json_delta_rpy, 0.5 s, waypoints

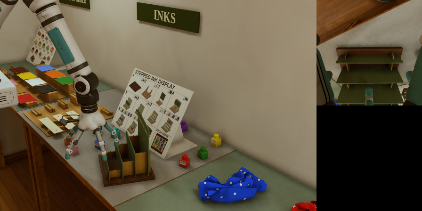R 356 -337 971, 5 -2 -100, 97 26 4, 158, tips 0 -119 127, 110 -36 130, 53 73 147, -47 65 147, -85 -28 147. Base. Camera -112 -1412 1617, 53 75 -38, 82 -57 0

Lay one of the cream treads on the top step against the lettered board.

{"arm": {"position": {"x": 1.1, "y": 26.6, "z": 12.3}, "rotation": {"roll": 0.3, "pitch": 0.2, "yaw": -8.8}, "thumb": {"thumb_x": 0.0, "thumb_y": 0.2, "thumb_z": -0.8}, "index": {"index_x": 1.7, "index_y": -0.7, "index_z": -1.6}, "middle": {"middle_x": 0.1, "middle_y": 0.1, "middle_z": -0.1}, "ring": {"ring_x": -6.0, "ring_y": 8.1, "ring_z": -1.2}, "little": {"little_x": 0.5, "little_y": -0.6, "little_z": 0.0}}, "base": {"forward": 0.0, "left": 0.1, "turn_left": 0.0}}
